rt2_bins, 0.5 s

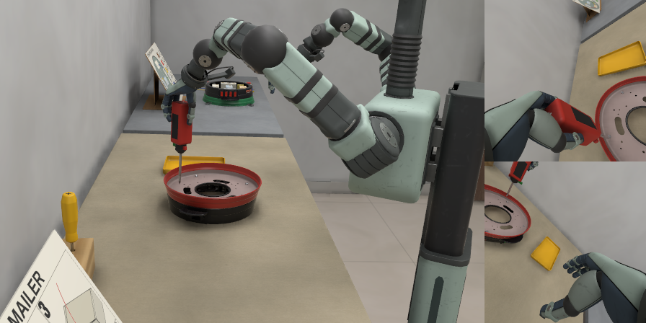R 431 -287 278, 1 0 -100, 97 26 0, 70, tips 12 -2 104, 17 81 106, 3 81 105, -11 81 102. L 562 126 259, 0 0 -100, -96 26 0, 37, tips 12 -13 104, 18 -62 105, 3 -64 105, -11 -60 102. Base. Camera -103 1272 611, 37 -87 -33, -91 -41 5

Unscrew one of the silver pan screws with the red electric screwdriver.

0 128 128 128 128 128 128 34 128 128 128 128 128 128 128 128 128 128 128 128 133 130 124 128 128 128 185 128 128 128 128 128 128 128 128 128 128 128 128 128 128 128
